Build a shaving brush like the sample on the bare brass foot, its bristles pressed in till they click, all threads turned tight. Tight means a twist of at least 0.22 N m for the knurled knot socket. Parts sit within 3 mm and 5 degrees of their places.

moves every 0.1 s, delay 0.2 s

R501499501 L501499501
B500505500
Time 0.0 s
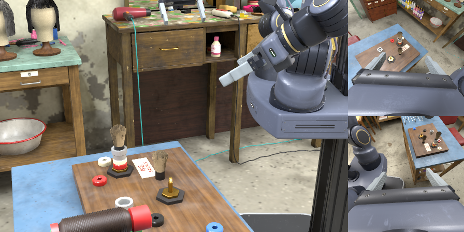C523 R507564595519563425402504478110e565499664 L528567469428559536542496591110e590496515

B500518500
B500535500
B500546499
B500549499
B500540500
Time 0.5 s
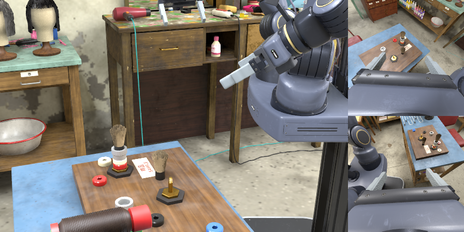C523 R507563587519563424402504478110e564499658 L528566461428560536542496591110e590496508

B500525500
hold
hold
hold
hold
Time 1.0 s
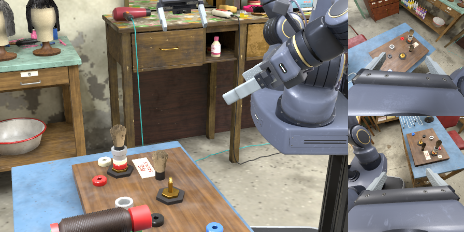C523 R507564572519563425402504478110e564499641 L527567446428559537542495590110e589496492

hold
hold
hold
hold
L493506504500503500496
L482514508500506500489
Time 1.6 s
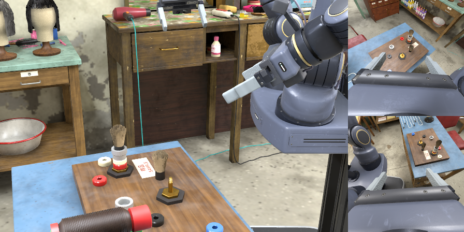C523 R507564572519563425402504478110e564499642 L527567446428559536542496591110e589496492

L470523512500509501500
L462529515499512501482
L457533517499514501500
L456533517499514501489
L457534518500513501500
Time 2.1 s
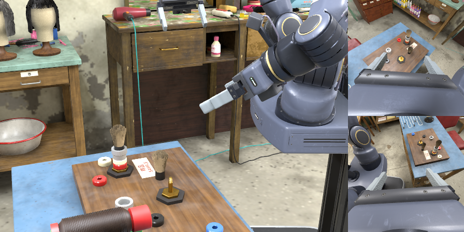C523 R507563573519563425402504478110e564499642 L516576451433559545553496585096e586499483

L457534518499513501493
L457533517499513501500
L457533517499514501493
L458533517499513501500
L457534517499513501493
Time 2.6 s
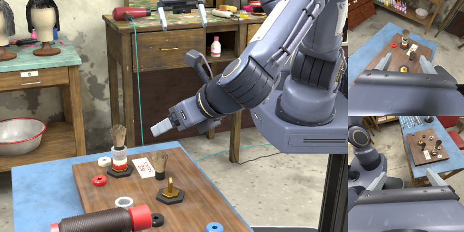C523 R507564573519563425402504478110e564499642 L493594459445559559572498569078e572512466

L457533517499513501500
L458533516500513501493
L458533516500514501500
L459533516499513501495
L465530514499511501500
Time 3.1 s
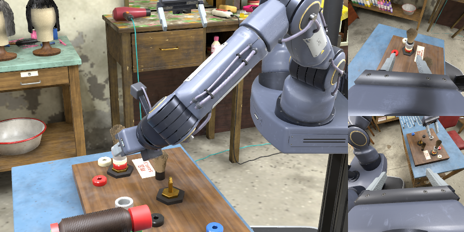C523 R507564572519563425402504478110e564499642 L471611467460558571587499550057e550533458

L473525511499508501500
L485518506499505501500
L494510503
L499504501500500500500
hold
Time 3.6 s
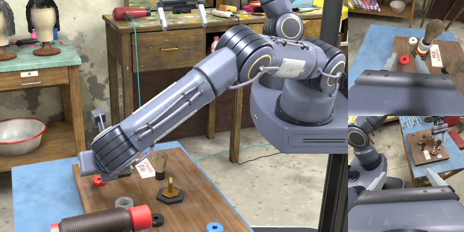C523 R507564572519563425402504478110e565499642 L454626473473559576594500533052e532555460

hold
L501498500
hold
hold
hold
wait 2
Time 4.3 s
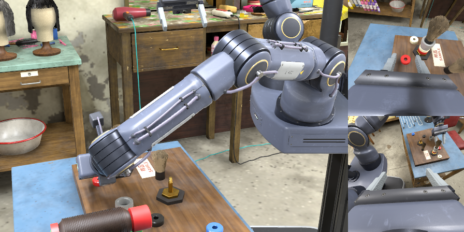C523 R507564572519563425402504478110e565499642 L454627473473559576594500533052e532557460

L502498502
hold
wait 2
L500504505
L499510509
L499514509
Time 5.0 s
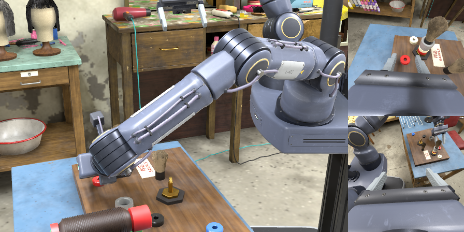C523 R507564572519563425402504478110e565499642 L454627473473559576594500533052e532556460

L499514506
L500510503
L501507502
hold
hold
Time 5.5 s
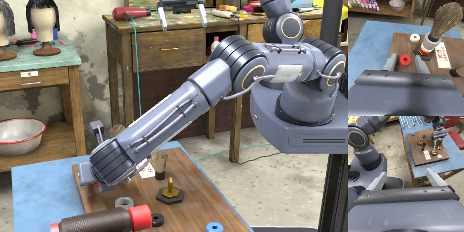C523 R507564572519563425402504478110e565499642 L453633476473559577594500533052e530559461

hold
L501499501500500500470
hold
hold
hold
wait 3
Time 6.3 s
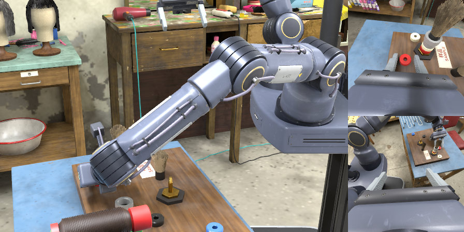C523 R507564572519563425402504478110e565499642 L453634476473559577594500533038e530560461

hold
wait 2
L503487500499499500500
L506477498499497500500
L516473494500490501500
L527480491501484501500e538457486
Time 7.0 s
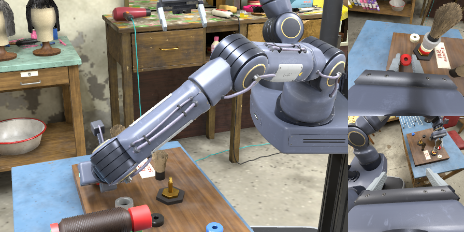C523 R507564572519563425402504478110e565499642 L454631476473559576594500534030e531559461

L535485488500480500500e545456486
L536489488500479500500e543461491
L535492489500479500500
L535493488500480500500
L536493487500480499500
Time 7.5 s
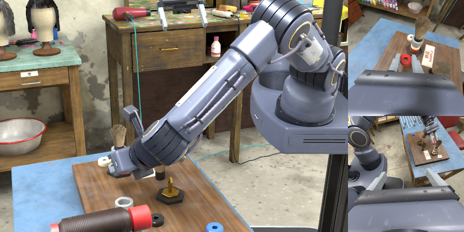C523 R507563572519563425402504478110e565499642 L468623471451559564580501561030e549538456

L535492488500480499500
L535492488500480500500
L535492488500480500500
L531495488500483500500
L525497491500486500500
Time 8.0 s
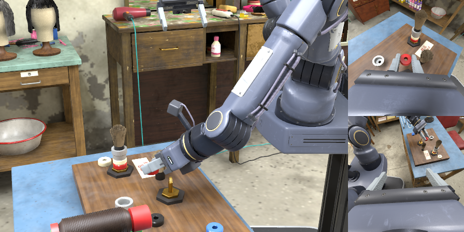C523 R507563573519563425402504478110e564499642 L485620464431559542553501585030e568523457

L516501494500491500500
L508503498500495500500
L503502499
hold
hold
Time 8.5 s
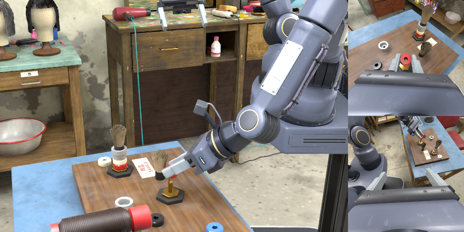C523 R507564573519563425402504478110e564499642 L494620460425559529536500593030e577518459

L501499501
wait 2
L501500501
L500501501
L500503501
L500504501
L501505501
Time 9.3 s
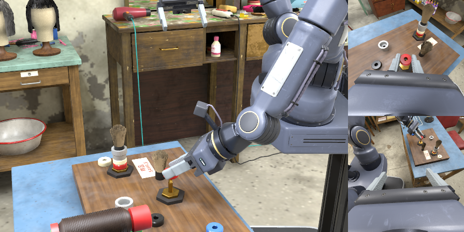C523 R507564572519563425402504478110e564499642 L494621460425559529536500593030e576519458

L501505501
L501505501
L501505501
L501505500
L501505500
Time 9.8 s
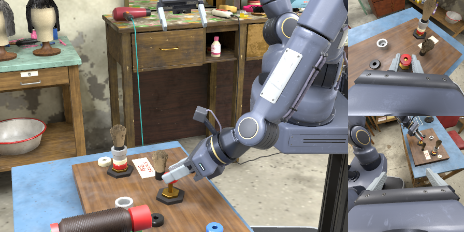C523 R507564572519563425402504478110e564499642 L494624460425559529536500593030e576521457

L501505501
L501505501
L501505501
L501505501
L501505501
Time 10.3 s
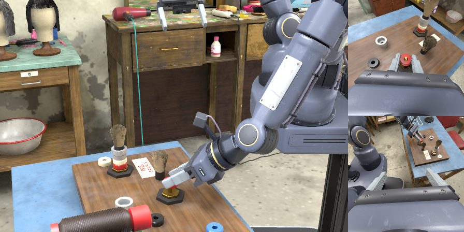C523 R507564572519563425402504478110e564499642 L494627460425559529536500593030e575523455

L501505501
L501505501
L501505501
L501505501
hold
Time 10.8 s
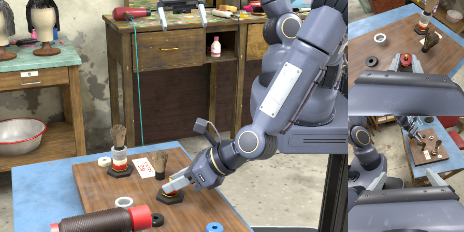C523 R507564572519563425402504478110e564499642 L494630460425559529536500593030e575526453

hold
hold
L501499501500500500500
hold
hold
hold
L501499501500500500516
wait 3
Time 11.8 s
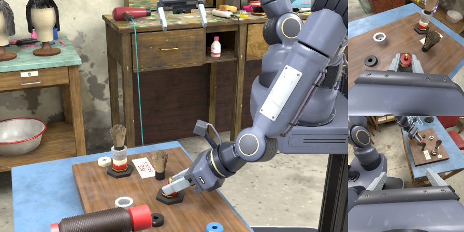C523 R507564572519563425402504478110e564499642 L494631460424559529536500593030e575527452

hold
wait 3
L501489501
L500477501
L499462503499497500500
L498455507499494500500
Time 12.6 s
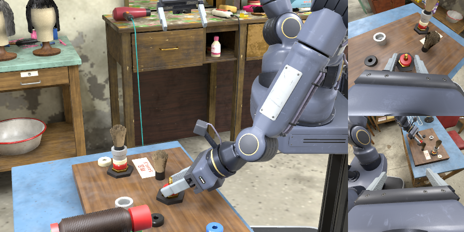C523 R507564572519563425402504478110e564499642 L494630460424559529536500593046e575526453

L495463513500488501500
L493477517500483501500
L493489518500482500500
L494492518500484500500e494488516
L495493517501484500500e486487520
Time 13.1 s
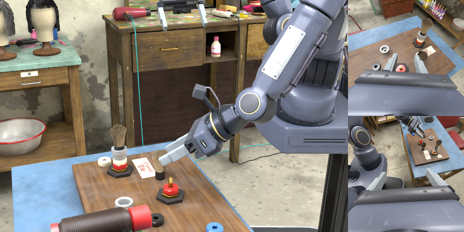C523 R507564573519563425402504478110e564499642 L492612465420558516520501598046e579512465

L495493516501484500500e483487523
L495493515500484500500e483488523
L497495510500488500500e488492517
L499496505500492500500e493495511
L500498504500495500500e493497508
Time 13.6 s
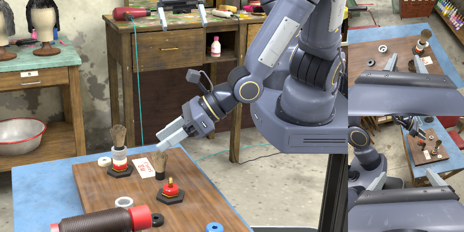C523 R507564573519563425402504478110e564499642 L489609473419558494493500600046e573506475

L500500505500496499500e488496514
L499501505500496499500e483494522
L499497505500496500500e482492529
L499498505500495500500e480492532
L500499505500495500500e479494534
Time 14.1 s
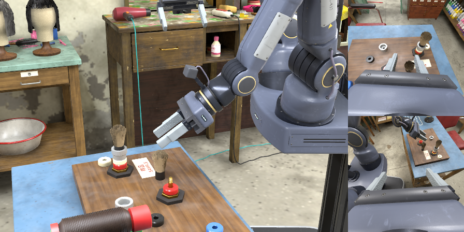C523 R507564573519563425402504478110e564499642 L488609476421559486482500598046e568503483

L500498504500495500500e480495539
L499497505500494500500e476496552
L497496507500492500500e471500567
L496496509499491501500e470506578
L496495509499490501500e475513582
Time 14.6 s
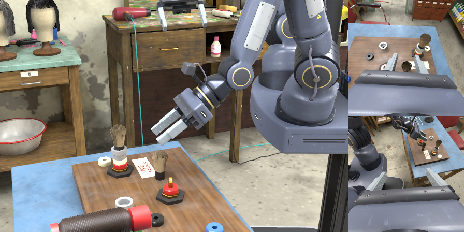C523 R507564573519563425402504478110e564499642 L487608478422560479474499597046e557500502

L497498509499489500500e479524589
L496500511499486500500e484536598
L495501514499484501503e493546598
L494502517500481501500e504549588
L495504516500480501500e512544568
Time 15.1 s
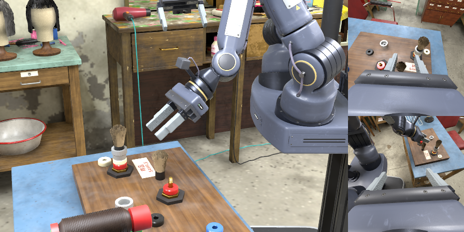C523 R507564573519563425402504478110e564499642 L485607483428560465457500590046e545508544

L495504517500480501500e515536552
L496505517500480500500
L495504517500479500500
L494506516501479500500
L491506514500480500503e496505501
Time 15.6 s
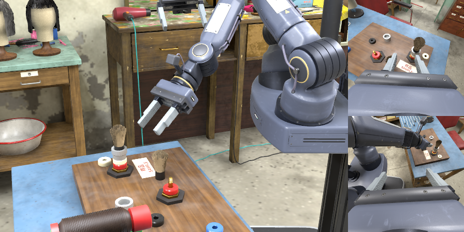C523 R507563573519563425402504478110e564499642 L482609492443558443429500571049e551528577

L488507511500480500500e486502492
L484506507500480500500e477501484
L480507505501480500500e469502478
L476507502500480500500e463505473
L474508500500480500500e459509469
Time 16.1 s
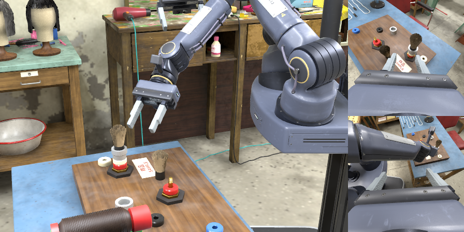C523 R507564573519563425402504478110e565499642 L476612499466558426409500541052e547531577

L473508499500480500500e458514466
L474508500501480500500e459519465
L474508501500480500500e460526463
L475510501500482500500e462532463
L480517501500485500500e467535466
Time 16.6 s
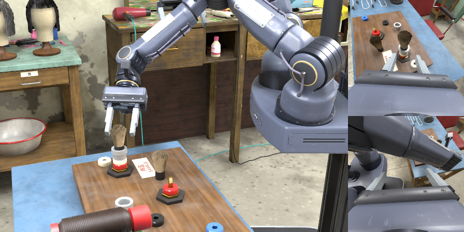C523 R507564573519563425402504478110e565499642 L462617499495559419400500506052e527537561

L487522500500490501500e476531474
L495518500e487519485
L499511500e494509492
hold
L501501500
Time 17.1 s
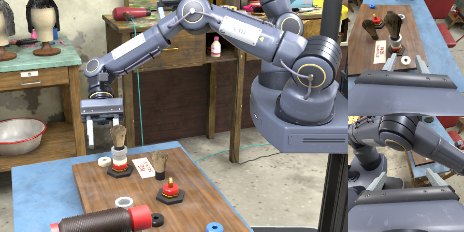C523 R507564573519563425402504478110e565499642 L453625500513559420401500484052e513551547

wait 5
L501499499
hold
L501500499
hold
hold
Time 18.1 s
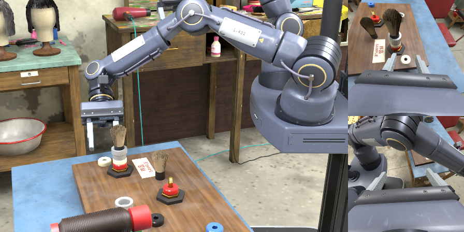C523 R507564573519563425402504478110e565499642 L453626500512559420401499484052e513551546

L501500499
L501505495e495504492
L501511491501500499500e493506486
L501515491e493508485
L501515494e494509488
L502512497e495508492
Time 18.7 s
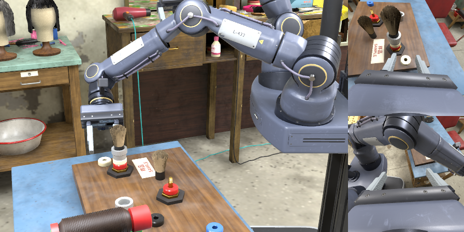C523 R507563573519563425402504478110e565499642 L453629498513559420401500484052e512552543

L501507499
L501503500
hold
hold
L501499500500500500470
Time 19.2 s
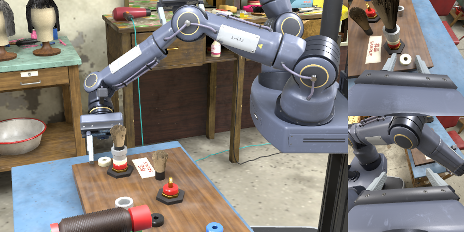C523 R507563573519563425402504478110e565499642 L453634497513559420401500484052e510555540

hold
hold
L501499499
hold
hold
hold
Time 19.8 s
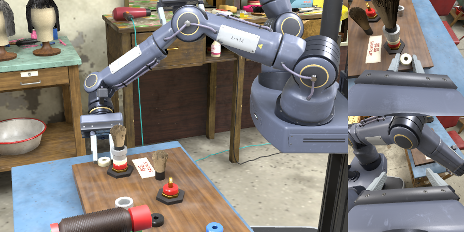C523 R507564573519563425402504478110e565499642 L453634497513559420401501484033e510555540

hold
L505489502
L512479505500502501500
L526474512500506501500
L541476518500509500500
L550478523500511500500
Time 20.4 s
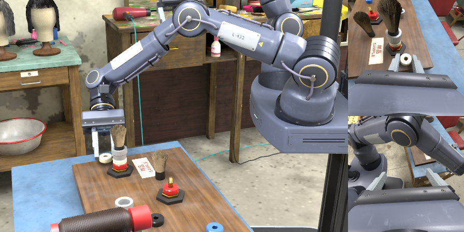C523 R507564573519563425402504478110e565499642 L455630497512559420401500485033e512550541

L551480523500512500500
L550481522500512499500e540460519
L550480520500512499500
L544479506499514500500
L536478488499517500500
